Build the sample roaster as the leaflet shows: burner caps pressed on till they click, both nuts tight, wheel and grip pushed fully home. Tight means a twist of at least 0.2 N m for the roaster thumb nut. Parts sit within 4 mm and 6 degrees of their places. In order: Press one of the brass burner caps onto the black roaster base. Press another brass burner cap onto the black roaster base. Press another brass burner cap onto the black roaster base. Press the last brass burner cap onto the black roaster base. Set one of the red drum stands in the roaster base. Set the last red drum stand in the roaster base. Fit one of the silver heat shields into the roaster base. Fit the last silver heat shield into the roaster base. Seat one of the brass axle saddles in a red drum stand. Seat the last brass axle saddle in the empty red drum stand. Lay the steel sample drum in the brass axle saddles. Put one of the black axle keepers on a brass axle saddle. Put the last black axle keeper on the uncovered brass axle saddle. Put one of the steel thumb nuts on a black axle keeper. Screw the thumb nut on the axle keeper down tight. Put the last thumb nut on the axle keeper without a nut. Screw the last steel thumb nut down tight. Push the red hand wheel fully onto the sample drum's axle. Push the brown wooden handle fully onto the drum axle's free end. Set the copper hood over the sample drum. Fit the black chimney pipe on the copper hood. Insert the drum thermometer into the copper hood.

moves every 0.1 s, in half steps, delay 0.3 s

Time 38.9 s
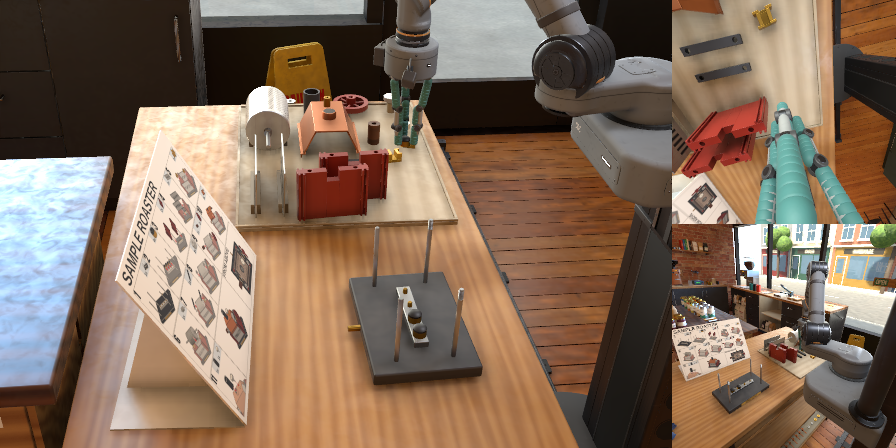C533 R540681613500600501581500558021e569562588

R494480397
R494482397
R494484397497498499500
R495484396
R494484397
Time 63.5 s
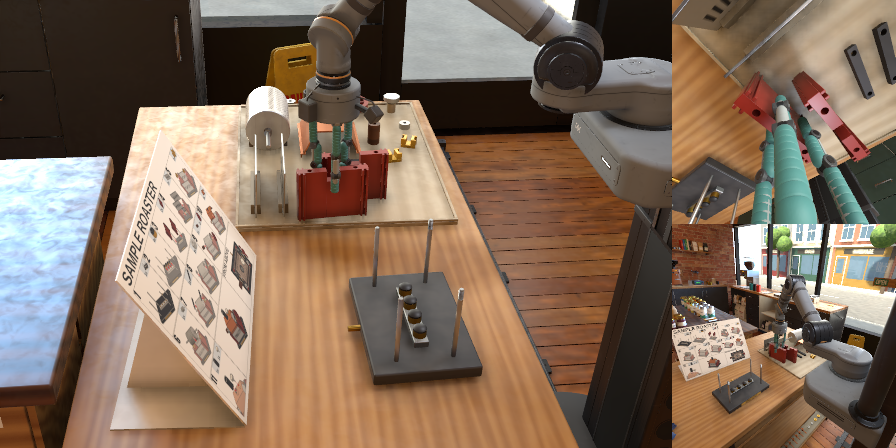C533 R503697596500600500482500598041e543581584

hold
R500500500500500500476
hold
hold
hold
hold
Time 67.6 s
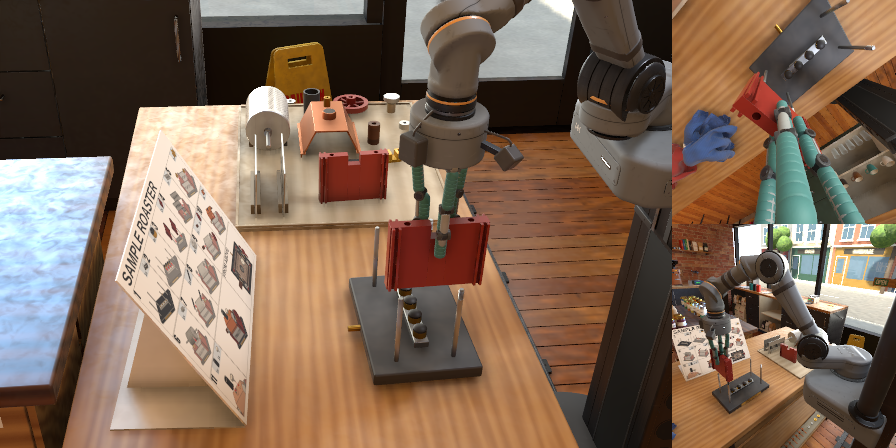C533 R539658486499600500486500599026e582561519

R501496502
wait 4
R500498500
R500502500500502500500
R500504500
R501504502
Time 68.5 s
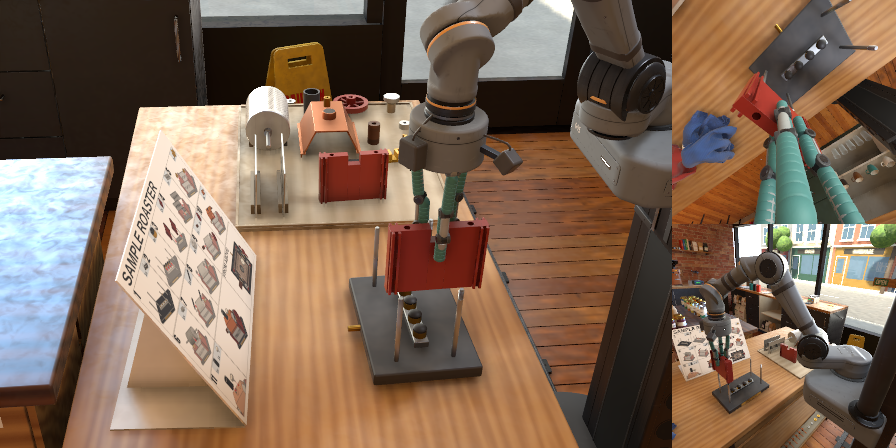C533 R539659486499600500486500599026e582561518

R501506502
R503508501
R502508499
R500506500
R500506500
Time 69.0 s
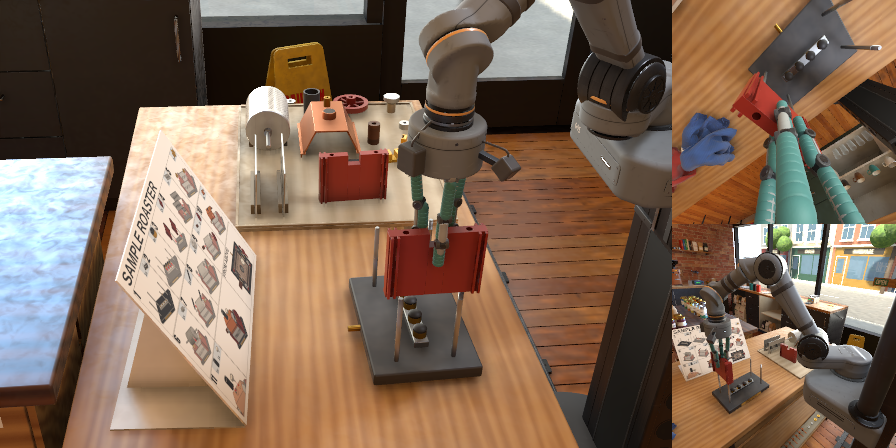C533 R539661486499600500487500599026e581562518

R501506502
R501506502
R501508502
R500508500
R500504500
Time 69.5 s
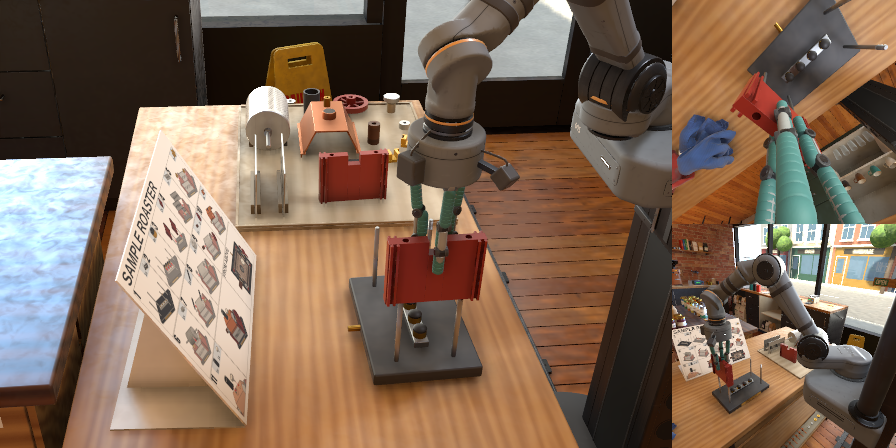C533 R538664486499600500487500599026e581563517

hold
hold
hold
hold
R500510500
R500526500
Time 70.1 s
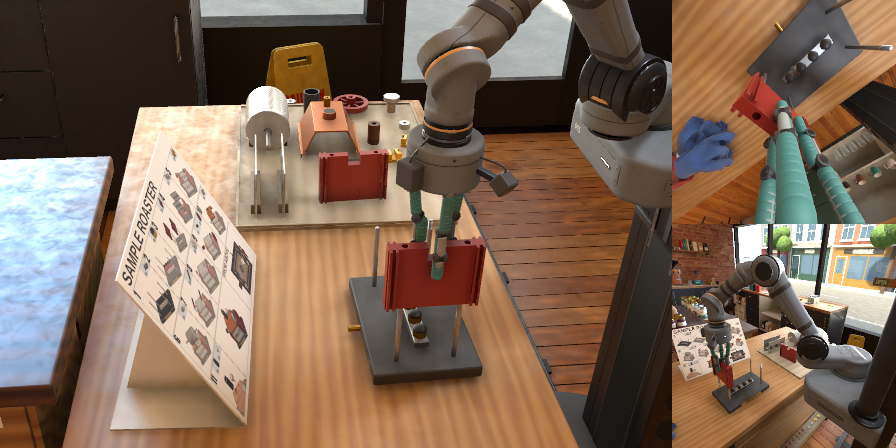C533 R538666486499600500487500599026e580563517

R501542502
R501552502
R500556500
R501558502
R501554502
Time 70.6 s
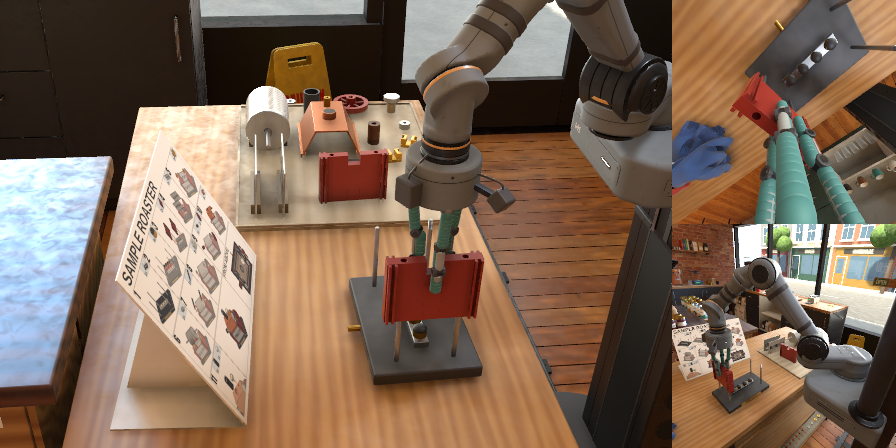C533 R538676486499600500487500599026e577567514

R501550502
R501534502
R501518502
R500510500
R500508500
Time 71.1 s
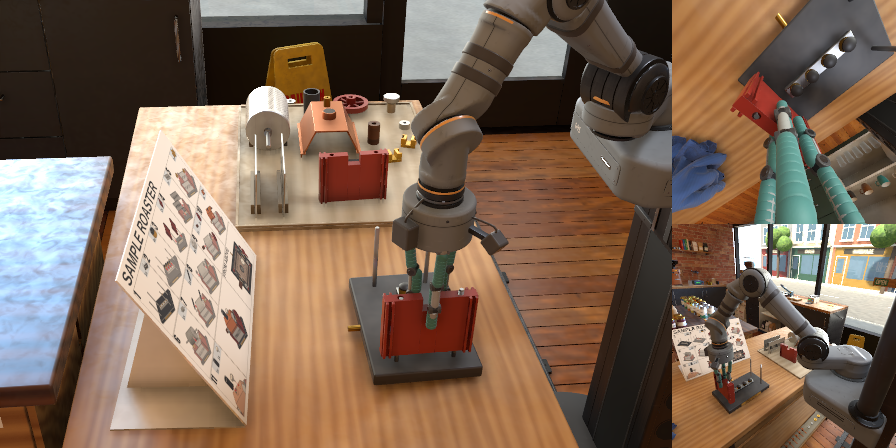C533 R538691486499600500487500599026e571574510

R500504500
hold
hold
R500496500
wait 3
R500500500500500500512
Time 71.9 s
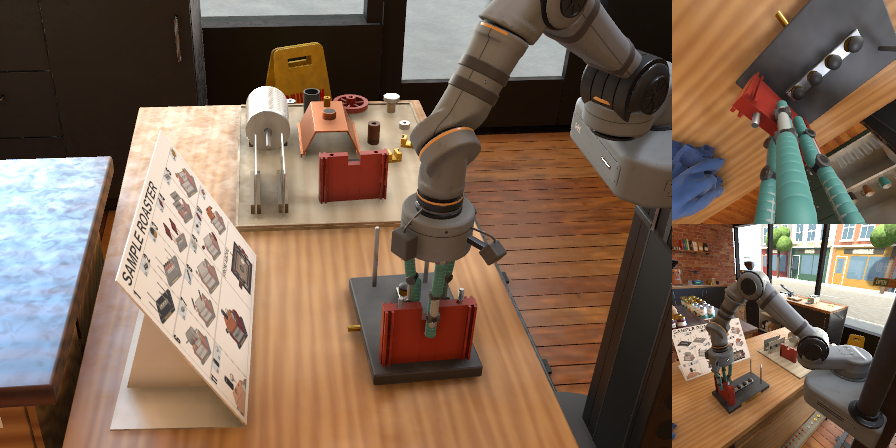C533 R538693486499600500487500599026e570575509

hold
hold
hold
R500498500
R501490502
R503478501
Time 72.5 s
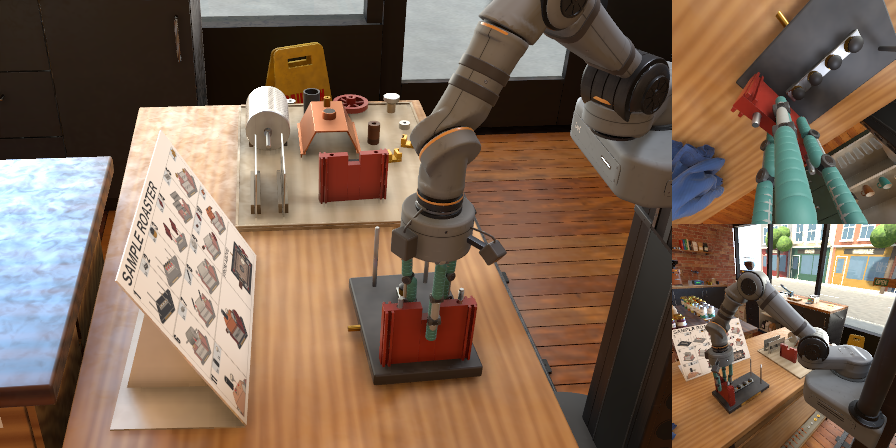C533 R538693486499600500487500599038e570575509

R502464499
R500452500
R499446503
R498450514
R492458544
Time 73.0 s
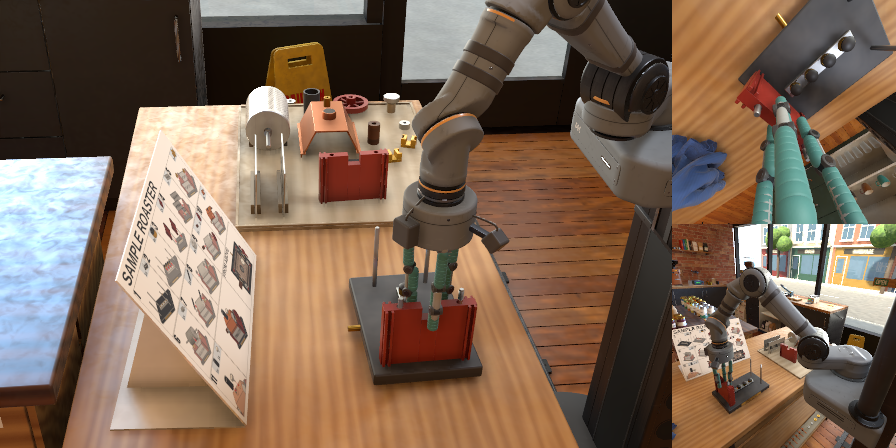C533 R538685486499600500487500599038e573571511

R484468574
R481478595
R481486606
R479490607501498497500
R479494607
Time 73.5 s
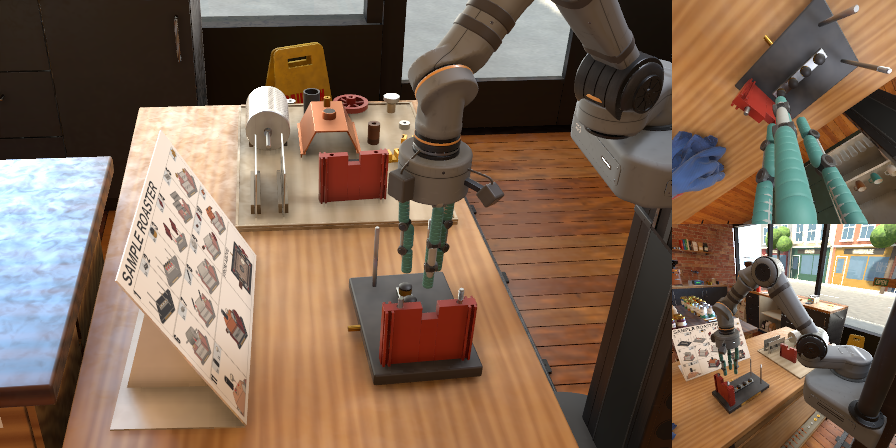C533 R535675500499600500487500599038e575563523

R479498607
R479498607
R479498607
R479500607500500500503
R479500607
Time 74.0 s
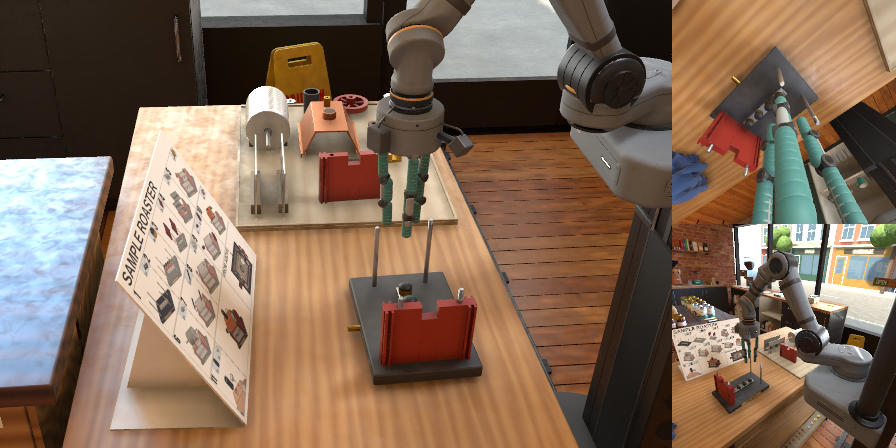C533 R530673530500600500486500599038e571559541

R479500607
R479502607
R479502607503498501500
R479500607
R479500607500500500500
